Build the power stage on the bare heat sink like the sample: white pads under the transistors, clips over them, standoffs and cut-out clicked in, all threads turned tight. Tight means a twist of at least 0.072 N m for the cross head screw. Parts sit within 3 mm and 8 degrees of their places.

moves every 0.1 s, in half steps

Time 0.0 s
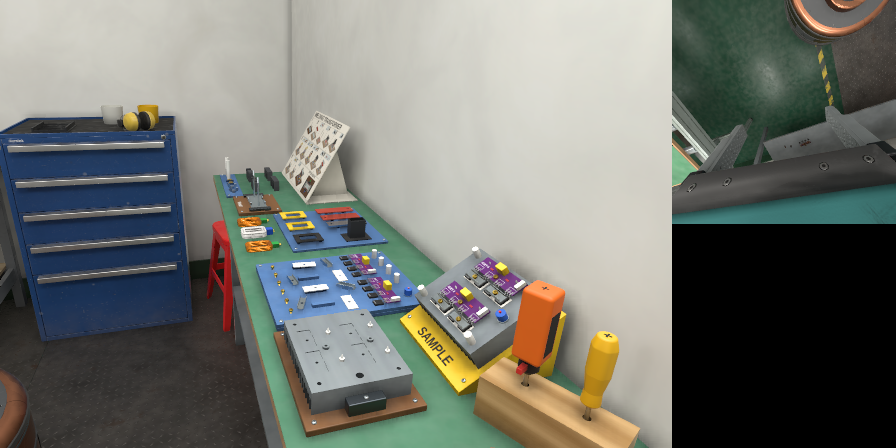C520 R356564378500600500483500599110

R498500502500500500460
R504500511500506500460
R514500523500512500460
R534500550500528500500
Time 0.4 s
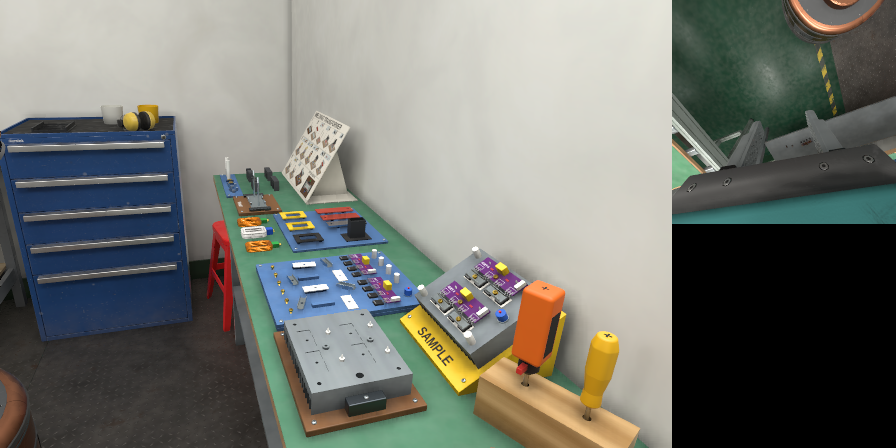C520 R357564379500600500486500599060

R555500581500546500500
R576500606500564500500
R589500622500574500500
R588500622500572498500
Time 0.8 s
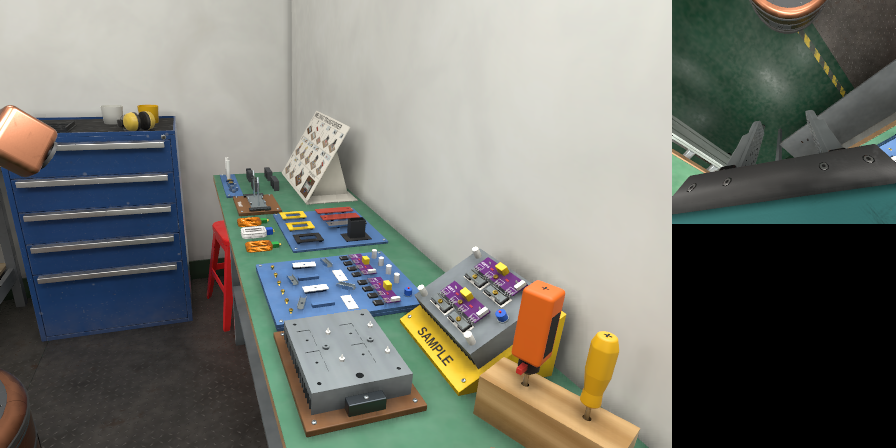C520 R370564397499600500524500597060

R579500611500564498500
R561500588499550498500
R543500562501536497500
R525500537502522499500
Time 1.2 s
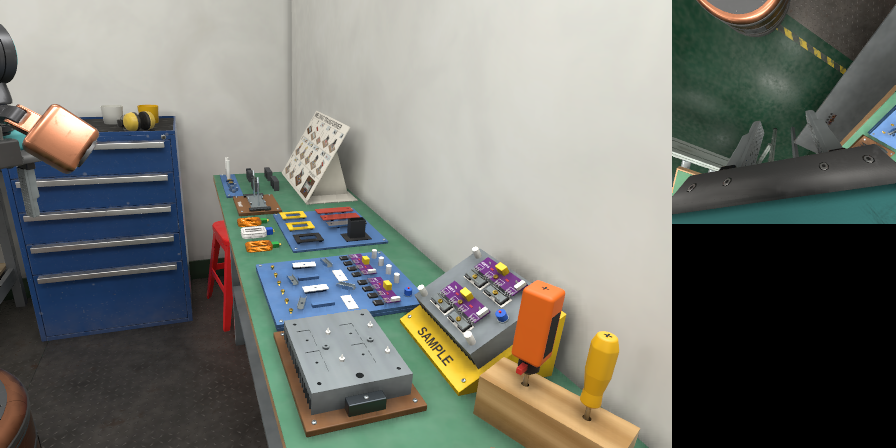C520 R381564411500600500551500586060

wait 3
R497500502
hold
hold
R495500503
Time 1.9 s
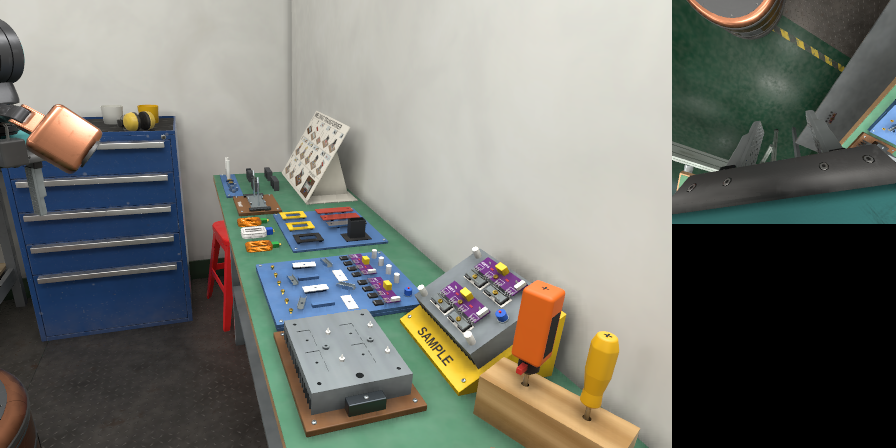C520 R382564412500600500553500585060

hold
hold
hold
R498500504
B501498501
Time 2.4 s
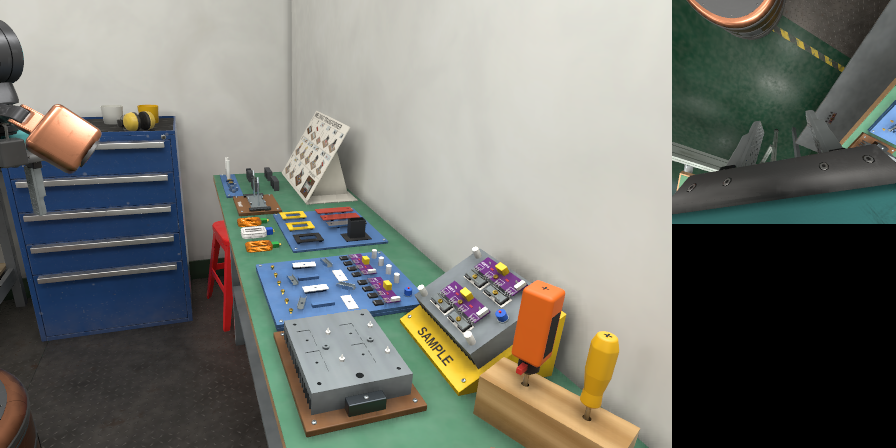C520 R381564413500600500553500585060

B503494505
B505488511
B508481516
B512474521
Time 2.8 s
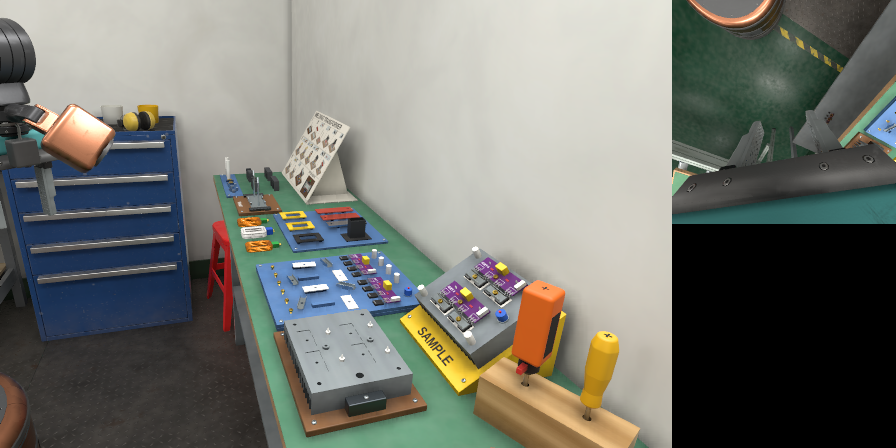C520 R386564413500600500550500586060

B515468526
B518463531
B520457536
B522452540
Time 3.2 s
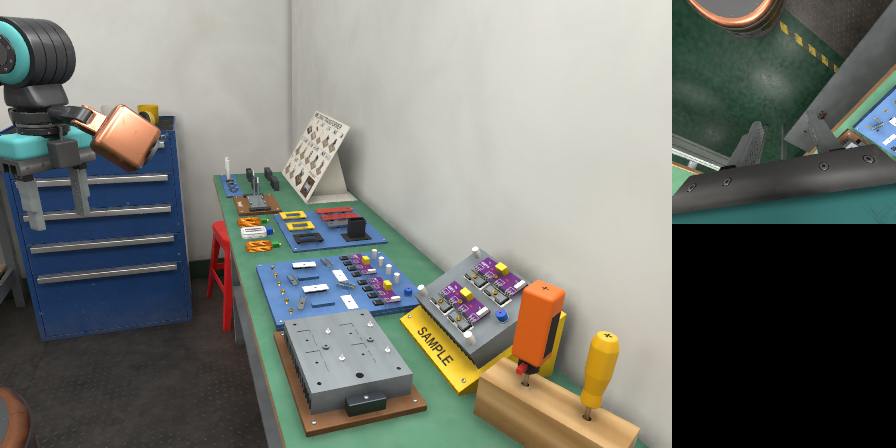C520 R401564413500600500542500591060

B525448544
B527445547
B529441550
B530437553
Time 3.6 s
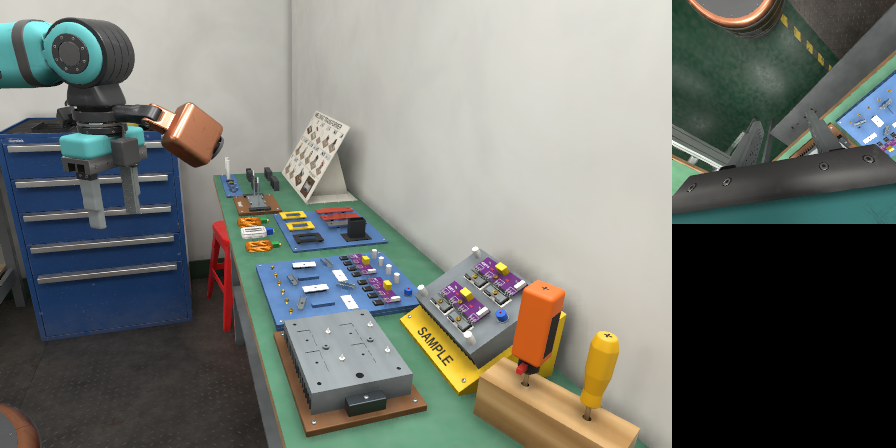C520 R421564416500600500529500596060

B532435555
B533433557
B534432558
B534431558
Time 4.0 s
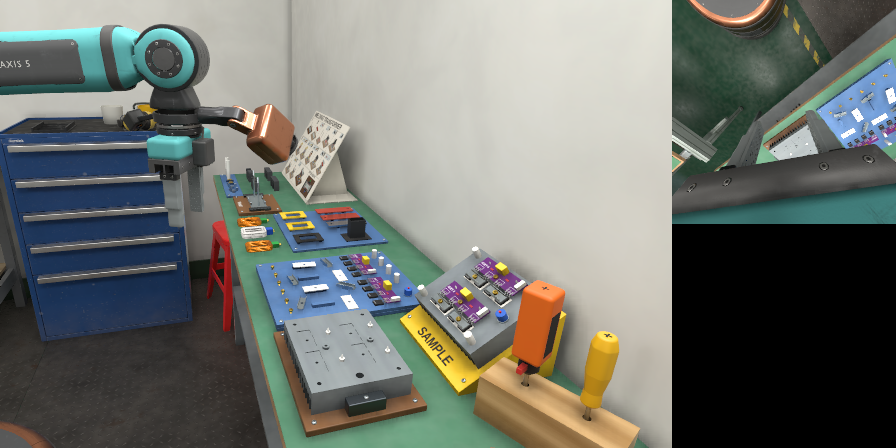C520 R446564423500600500513500599060

B534432558
B534432558
B533433557
B532434555
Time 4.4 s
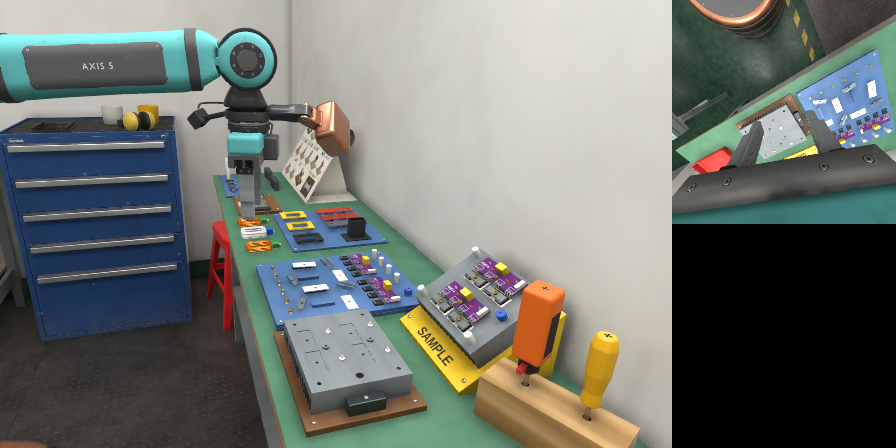C520 R468565433500600500497500600060

B531437553
B530440551
B528444548
B525447545
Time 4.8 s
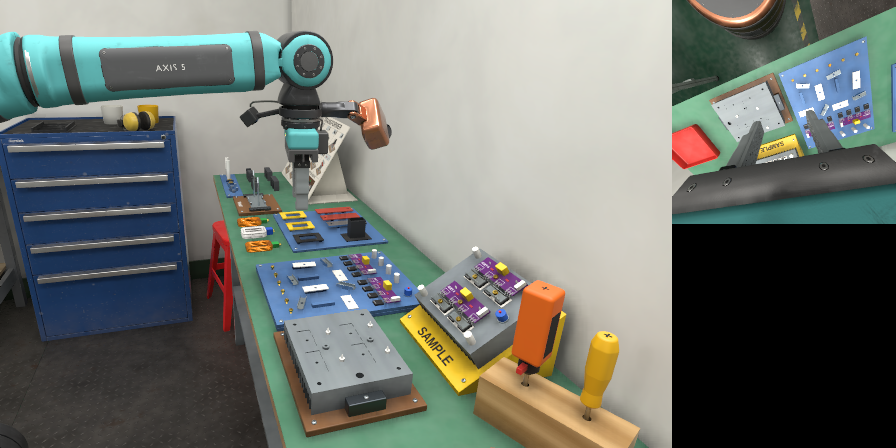C520 R486564446500600500482500598060

B523452541
B521456537
B518462532
B515467528
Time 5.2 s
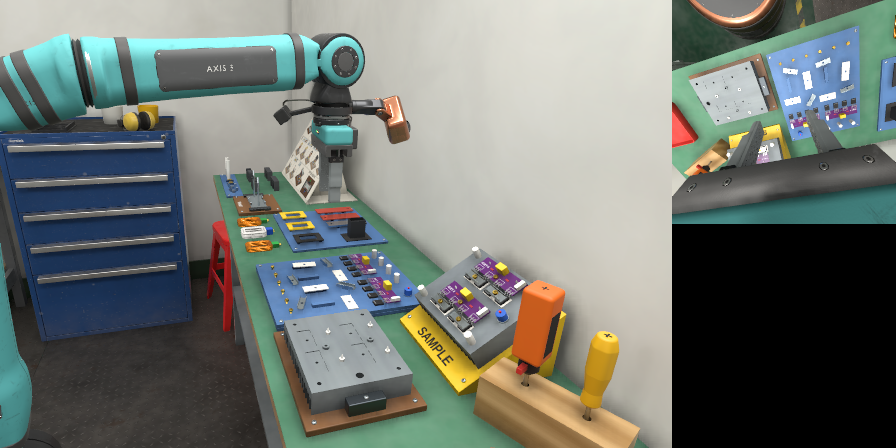C520 R497564455500600500473500596060

B512473522
B509479517
B506486512
B504493507
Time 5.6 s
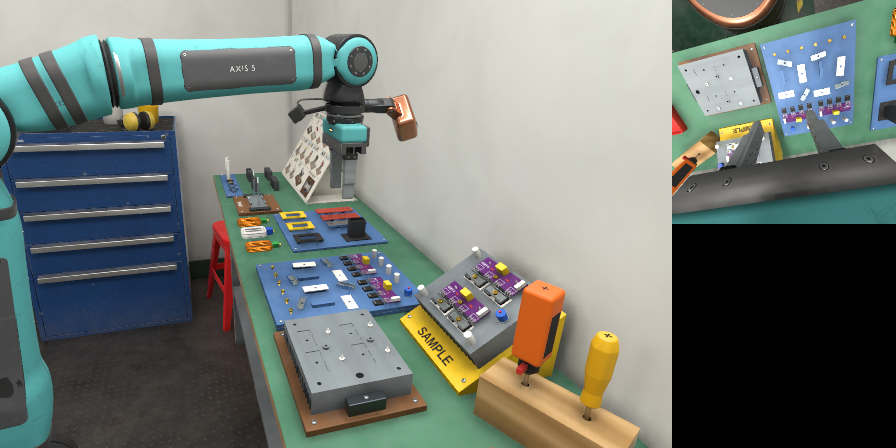C520 R503564461500600500468500595060

hold
hold
hold
R499498497
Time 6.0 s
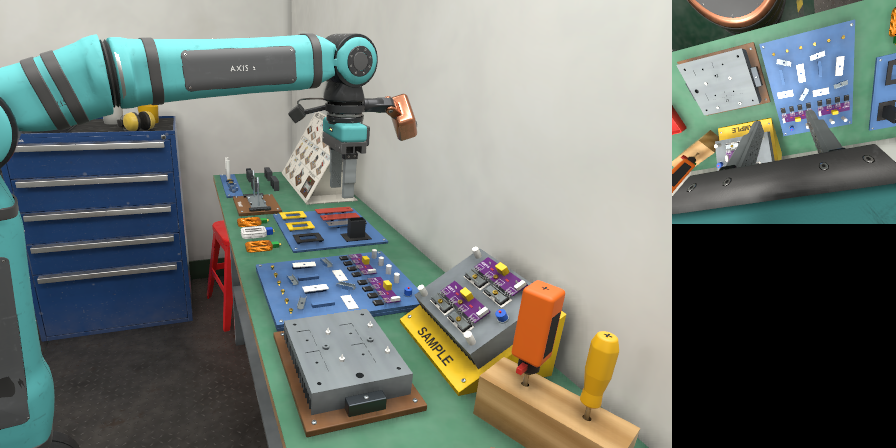C520 R503564462500600500468500595060

hold
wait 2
E494508
E476530
E449563
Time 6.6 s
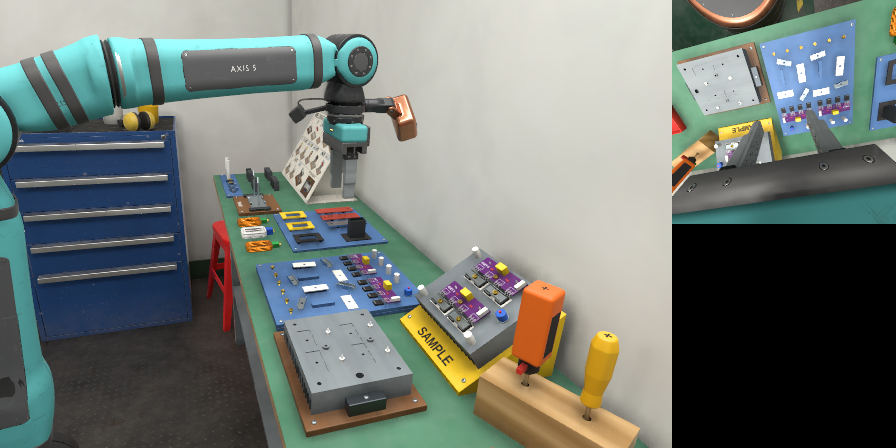C520 R503564462500600500468500595060

E420598
E398625
E387639
E389637
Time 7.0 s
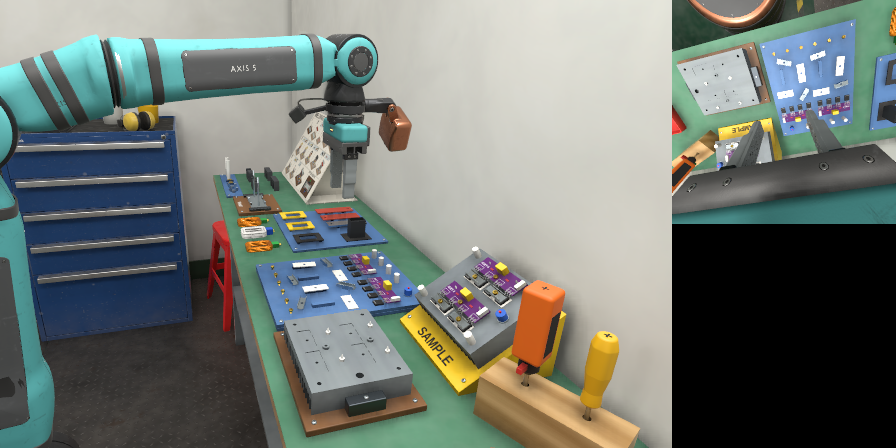C520 R503564462500600500468500595060

E403619
E429587
hold
hold
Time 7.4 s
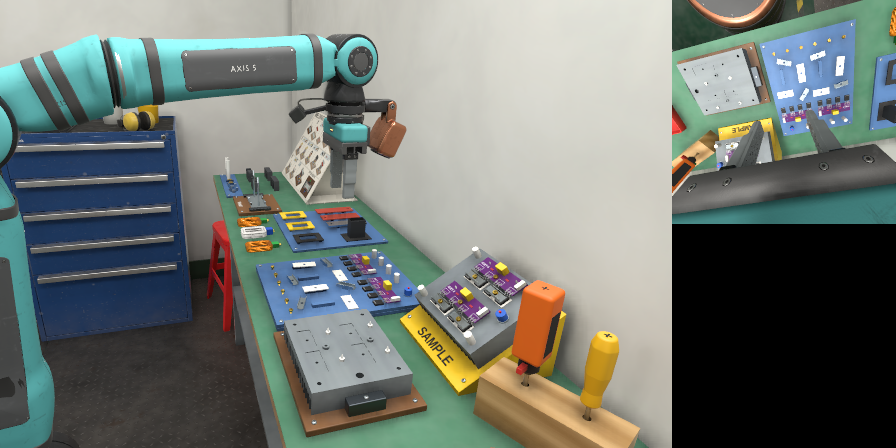C520 R503564462500600500468500595060

hold
hold
hold
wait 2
R498484499
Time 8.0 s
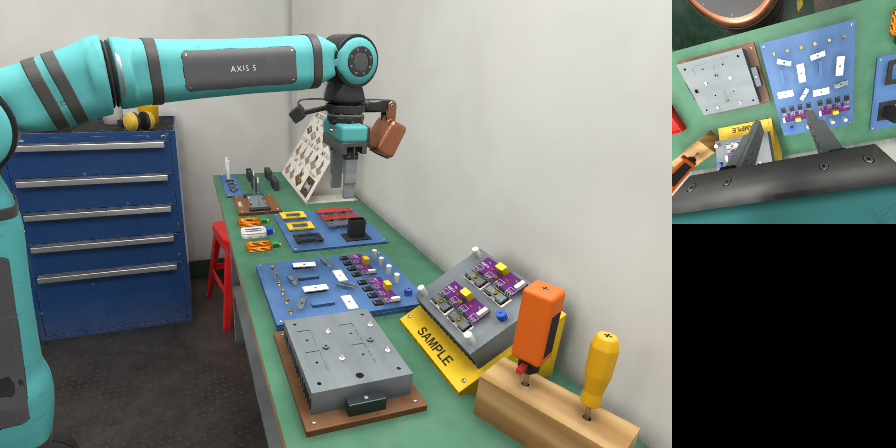C520 R503564462500600500468500595060

R496478501
R489506507
R480550516
R473598524
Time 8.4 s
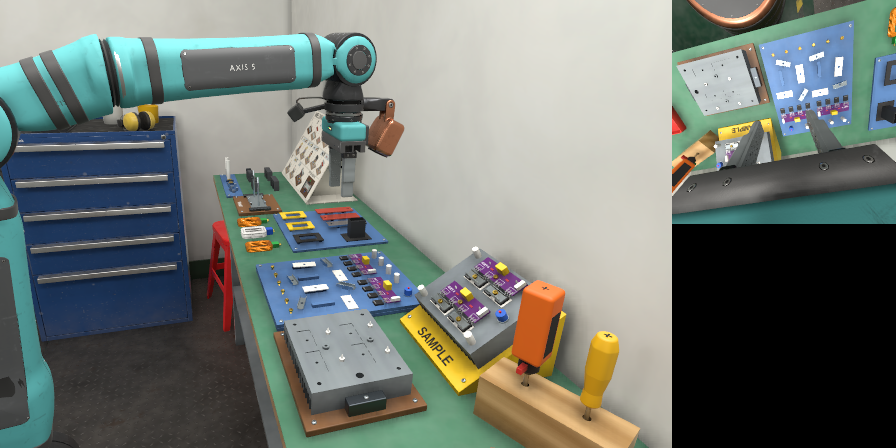C520 R502566463500600500468500595060

R469626530500502500470
R466640531
R466644533
R465644530
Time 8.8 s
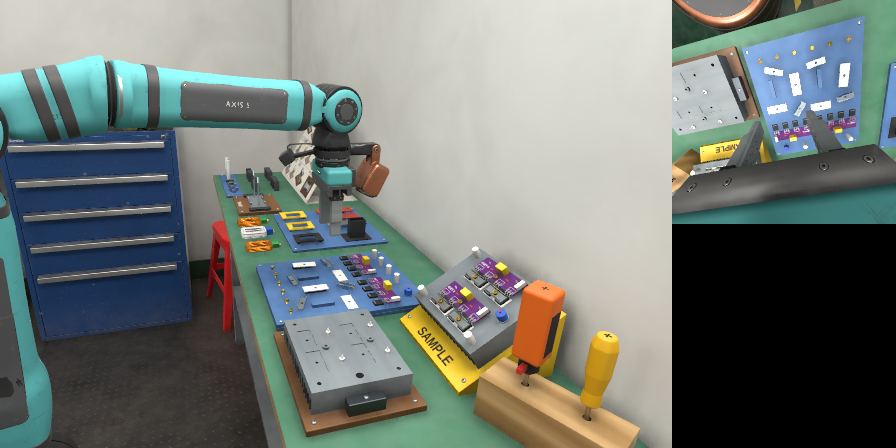C520 R497589468500600500469500595060

R467640531
R470624526
R476604522
R483574513501502498500
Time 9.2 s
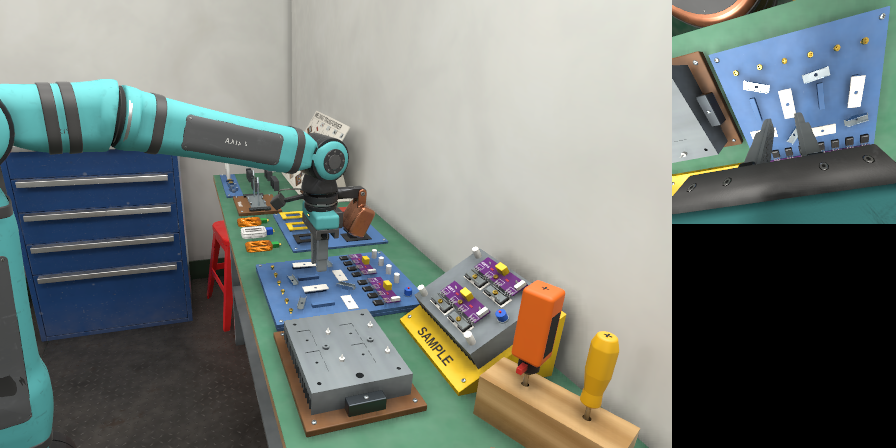C520 R492611473500600500468500595030

R489550507
R495524503
hold
hold
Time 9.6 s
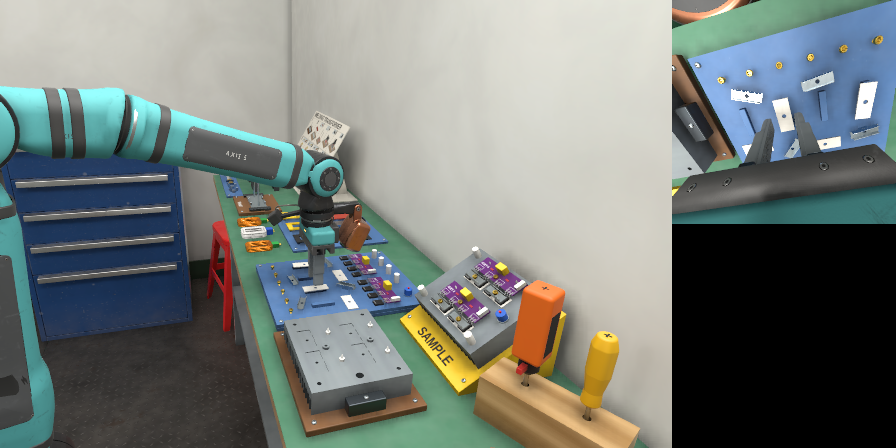C520 R491618474500600500469500595030

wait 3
R500496500
R501494498
hold
hold
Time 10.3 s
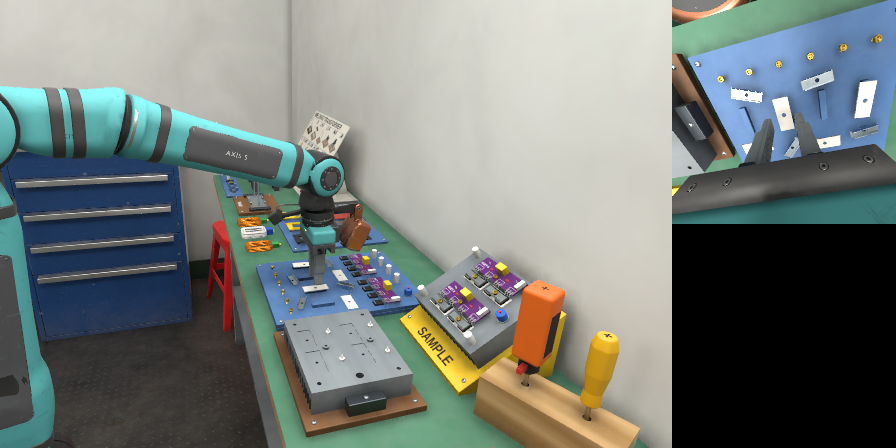C520 R491618474500600500469500595030

hold
R496514499
R496528501
R496532501
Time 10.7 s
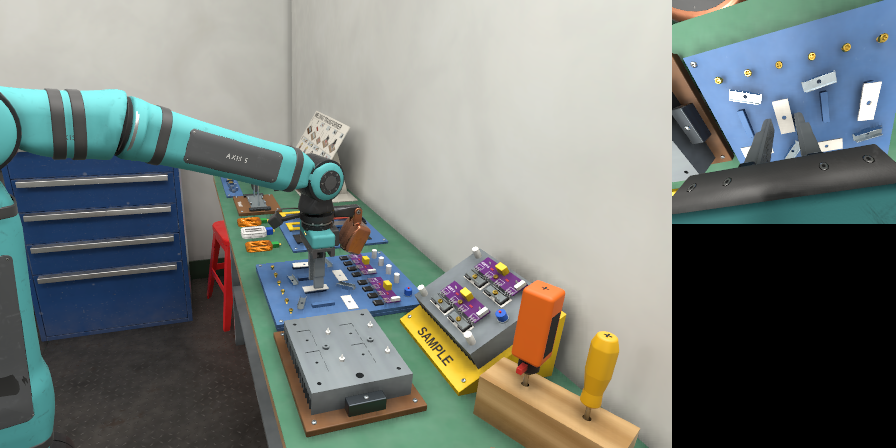C520 R491620474500600500469500595030

R498522499
hold
R498502499500498500487
hold
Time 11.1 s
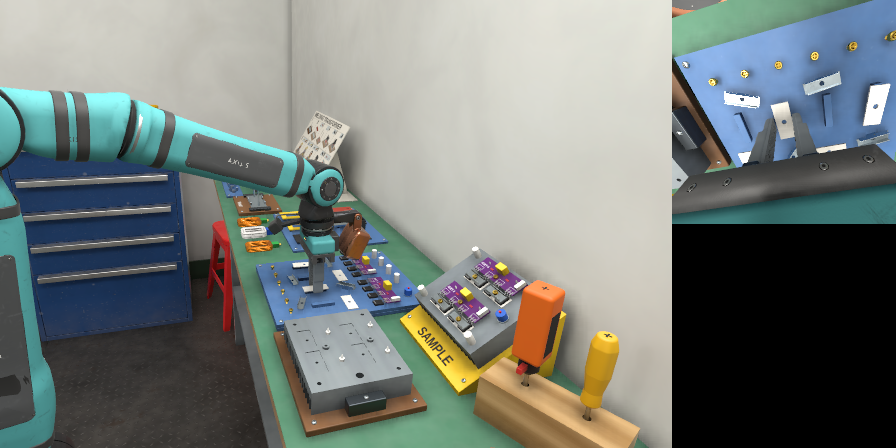C520 R491623474500600500469500595021

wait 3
R498498499500500500495
hold
hold
R498484499
R501472492500496500500
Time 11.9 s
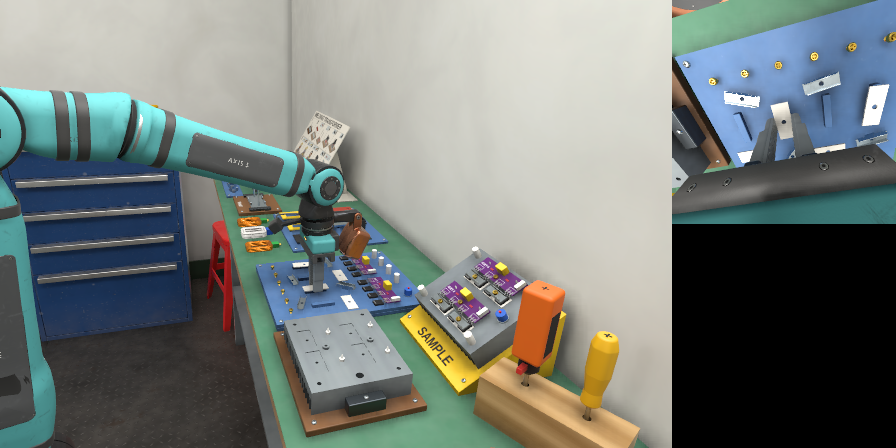C520 R491622474500600500469500595021

R511462460500474500500
R523466419500446500500
R538470382500420500500
R545474362500406500500
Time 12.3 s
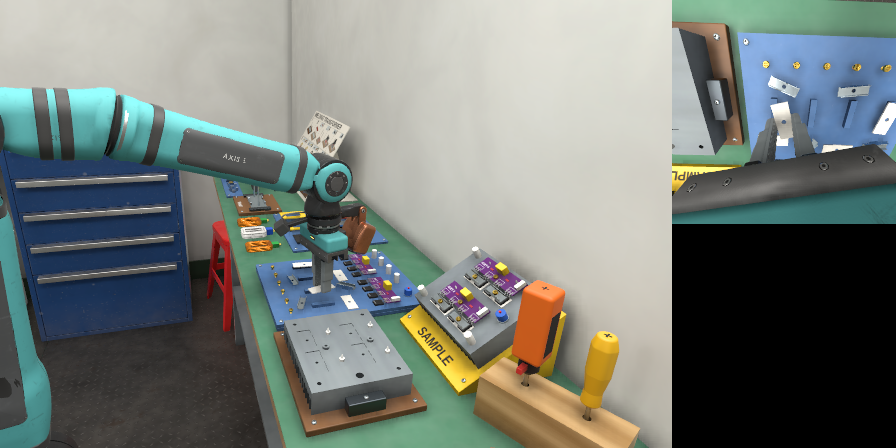C520 R496616461500600500440500580021

R549478351500398500500
R549480346500396500500
R550484345499394498500
R551486345499394498500
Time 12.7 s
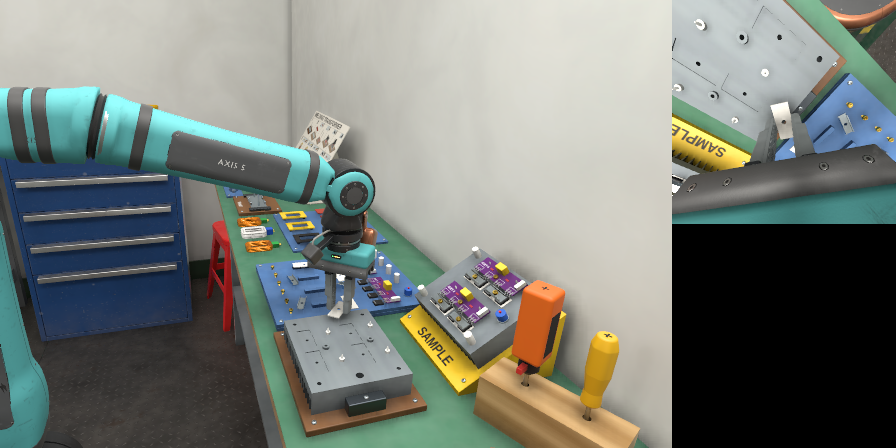C520 R503614438500600501407499538021

R549488350497396499500
R545492360498404499500
R537498385498420498500
R525508422498448500500
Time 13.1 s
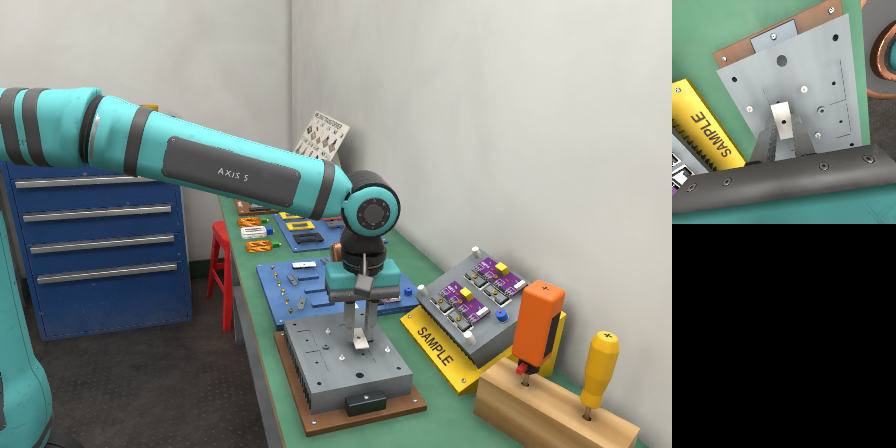C520 R512613412500600501403500477021

R512514458498472500500
hold
R499504496
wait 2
R498502499500498500500
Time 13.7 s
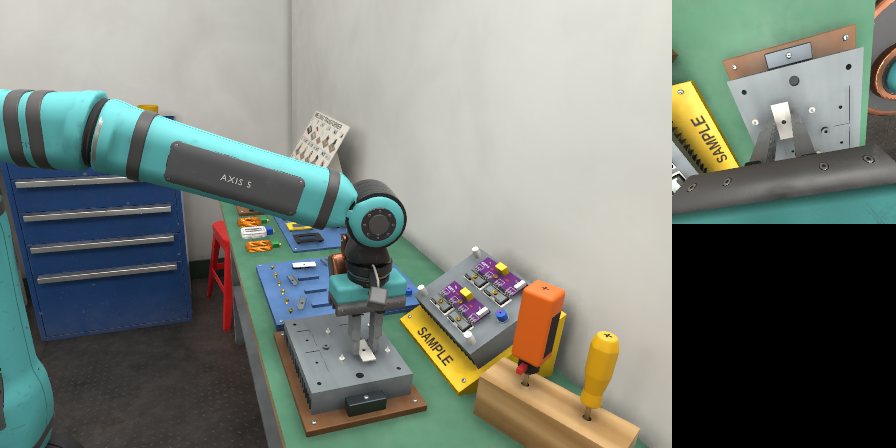C520 R513615409500600500405500470021

R498506499
R498506499
R498504499500500500510
R496500499500500500507
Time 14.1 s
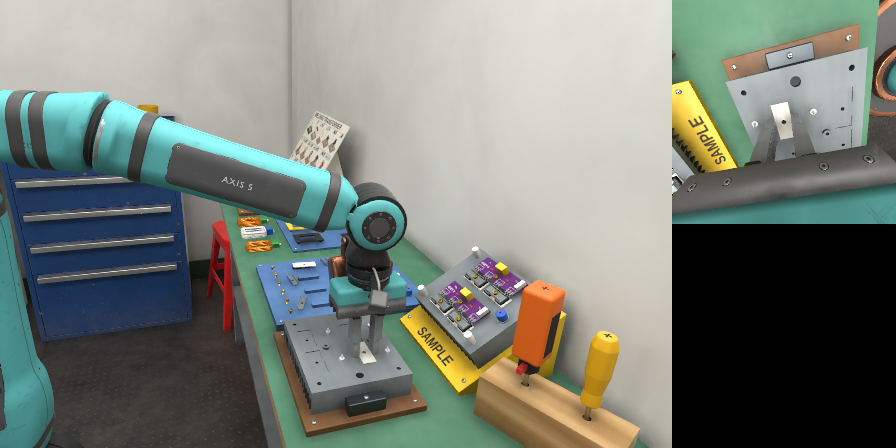C520 R513616409500600500405500469027

R496498499
hold
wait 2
R494496498
R492496497
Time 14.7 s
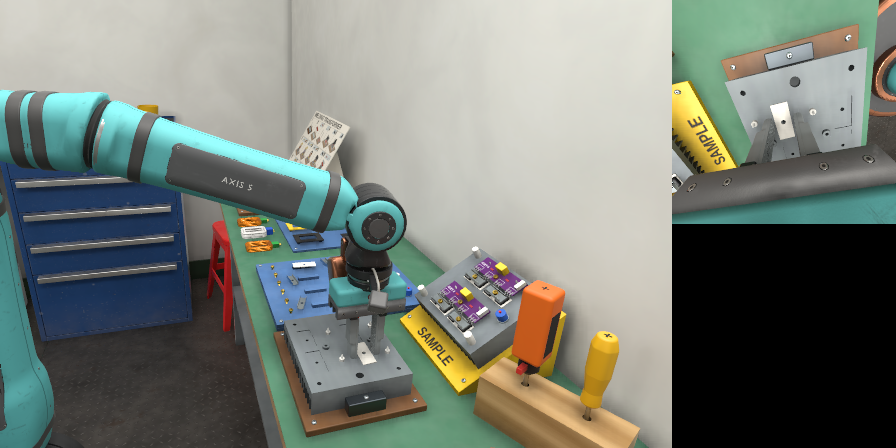C520 R513616409500600500405500469028

R492496497
hold
hold
hold
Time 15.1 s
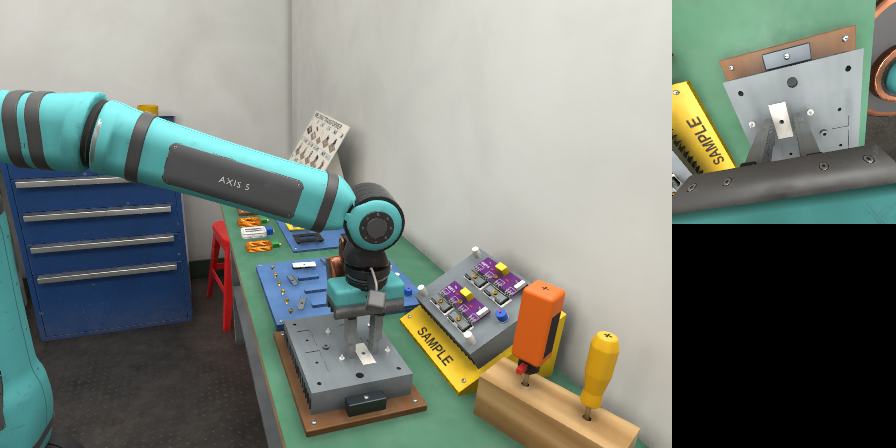C520 R512616409500600500405500469028

hold
R496496499
hold
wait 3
R498484499
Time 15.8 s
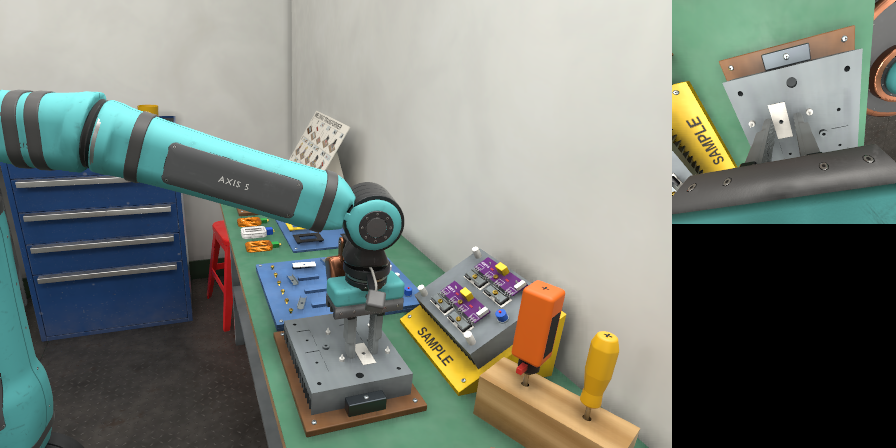C520 R512616409500600500405500469028

R497472508
R494470542
R493480586
R490494633500502500500
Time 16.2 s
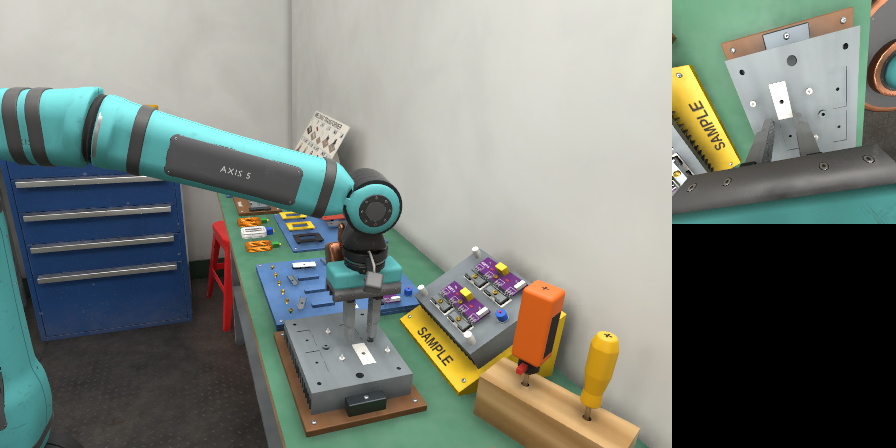C520 R512612415500600500405500469028

R489504661
R487514675
R487520677
R488522664
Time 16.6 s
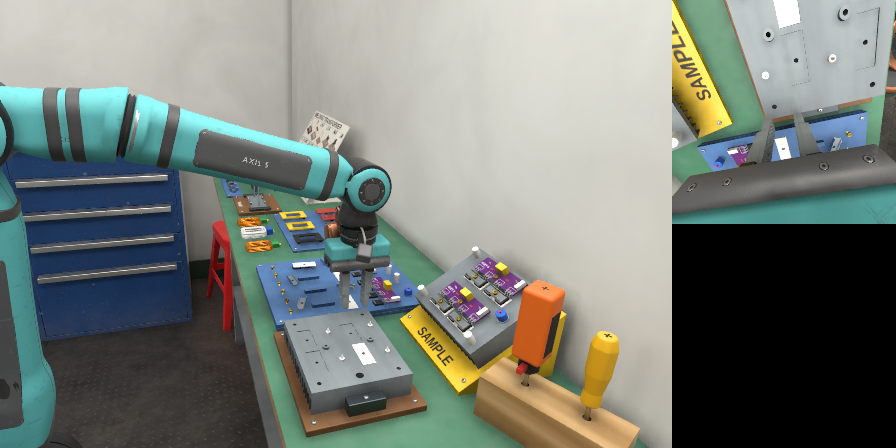C520 R510614446500600499405499470028

R488524643503502499500
R491526600
R494524559
R496516526
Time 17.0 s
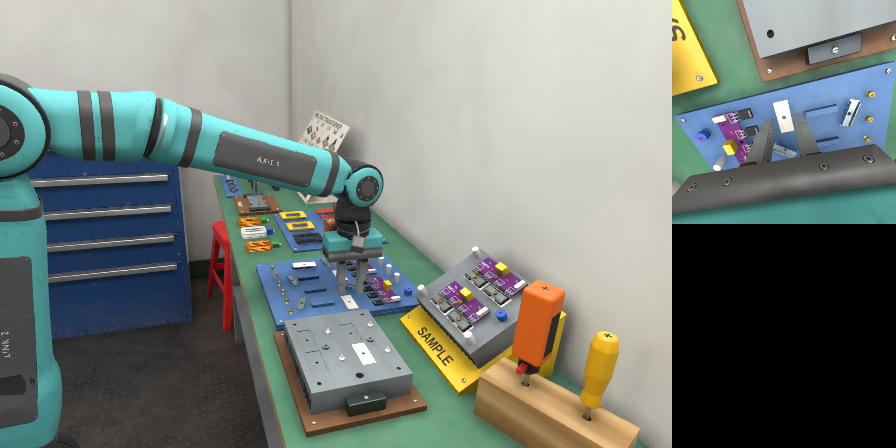C520 R509619463500600499404500470028

R498508508502500501500
hold
R498498499
hold
R498500499
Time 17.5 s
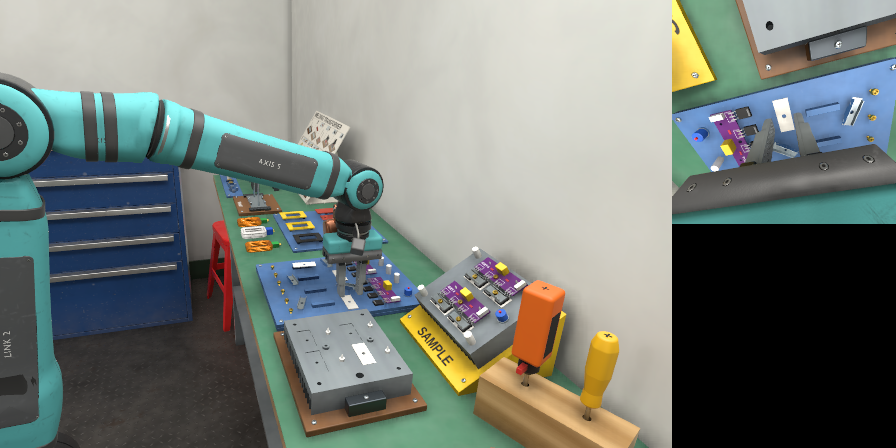C520 R509620464500600500404500470028

R498514499
R498526499
R498528499
R496520499
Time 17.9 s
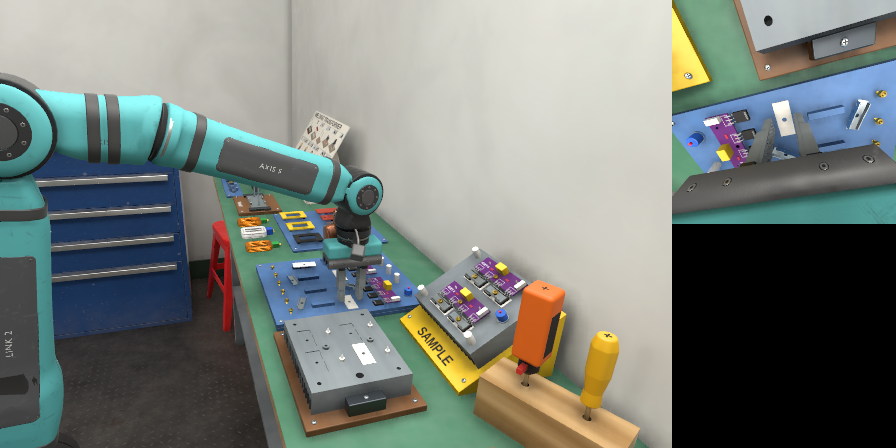C520 R509623464500600500404500470028

hold
R498502499500500500489
hold
hold
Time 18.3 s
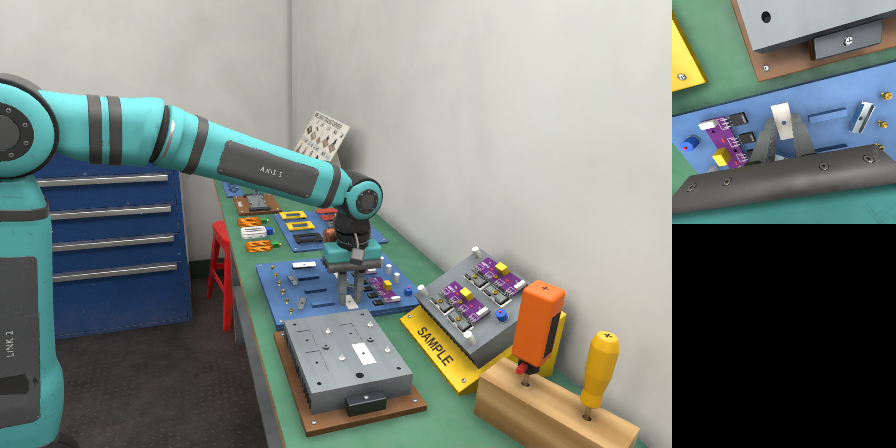C520 R509625464500600500404500470021

hold
R498498499500500500495
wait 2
R498484499
R497470495
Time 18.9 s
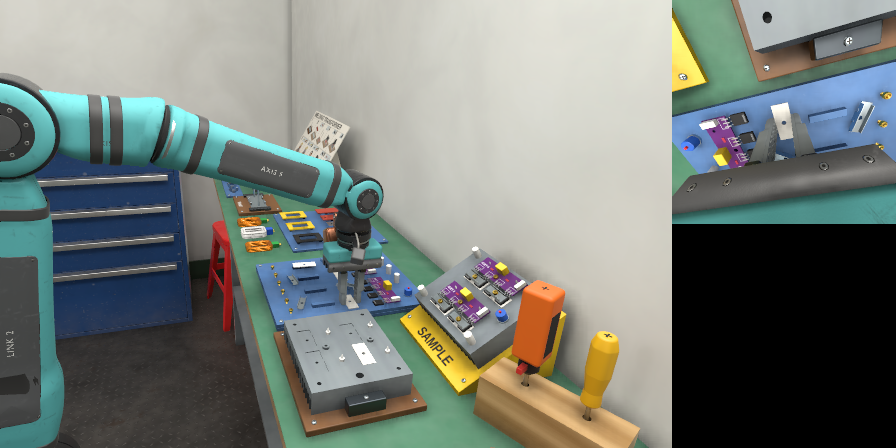C520 R509624464499600500404499470021

R496456472
R496450440
R495450402
R495456375501498498500
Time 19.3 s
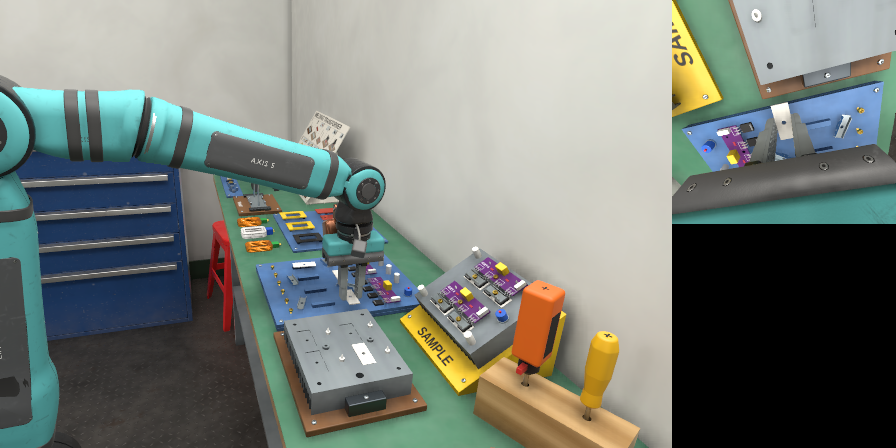C520 R509617456500600500404500470021

R495466360
R496476358
R496484373
R496494394
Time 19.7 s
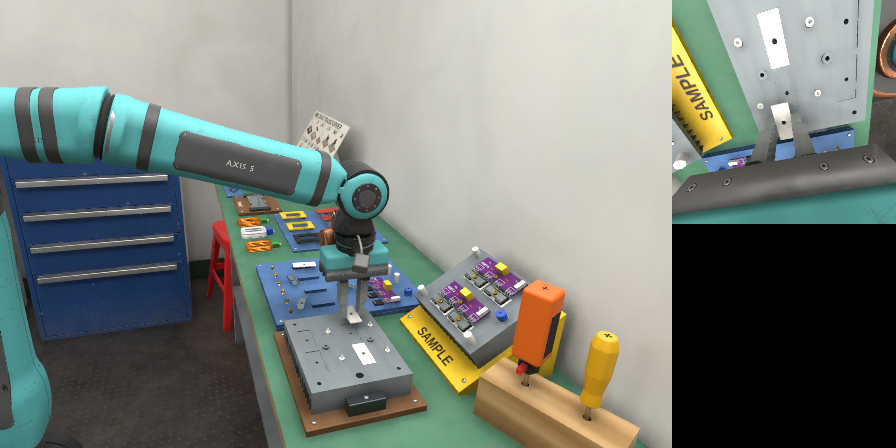C520 R509612430500600501405500470021

R495506429
R497516463
R498516487497498501500
hold
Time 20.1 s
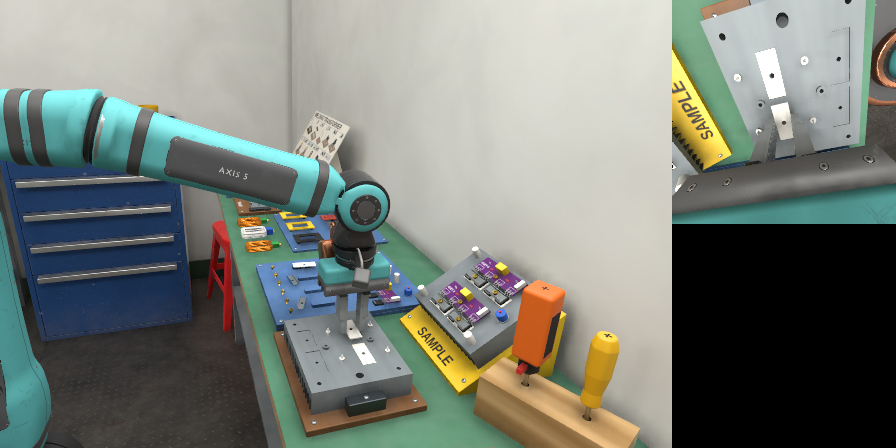C520 R508615423500600500405500469021

hold
hold
R497502501
R497504501
R498504499
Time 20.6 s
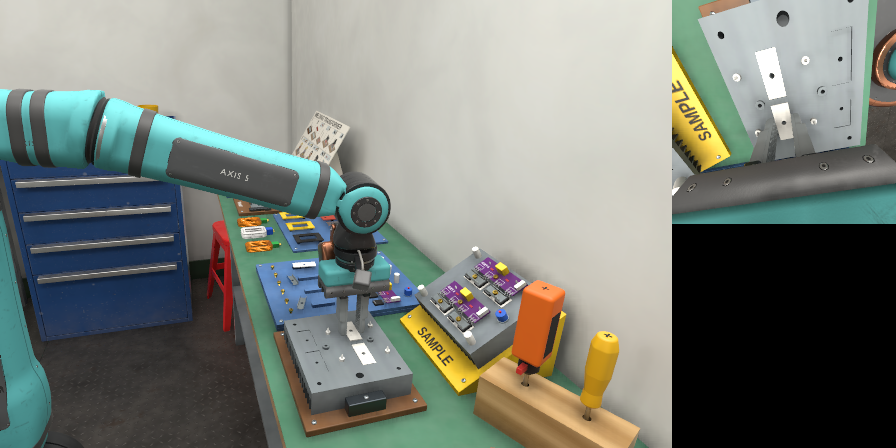C520 R508616423499600500405499469021

R498502499501500498510
R498498499501500498507
hold
hold
R496498499
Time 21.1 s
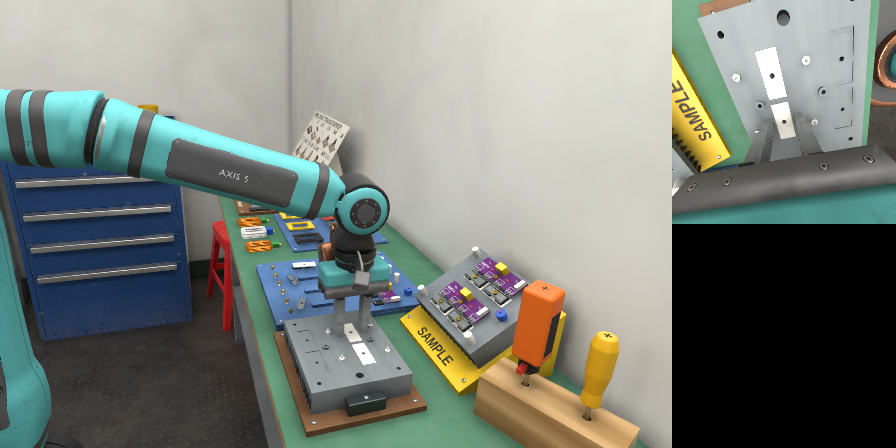C520 R508616423500600500405500469031

hold
hold
hold
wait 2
R498484499
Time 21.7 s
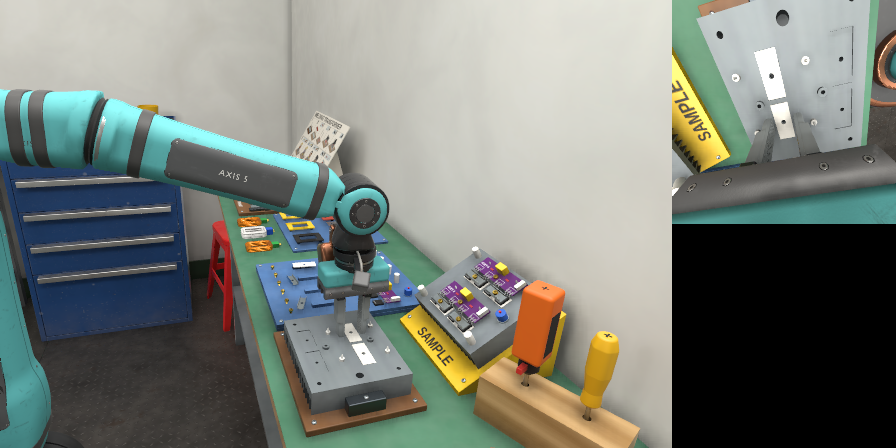C520 R508616423500600500405500469028

R498472506
R495472540
R493484586
R490498634
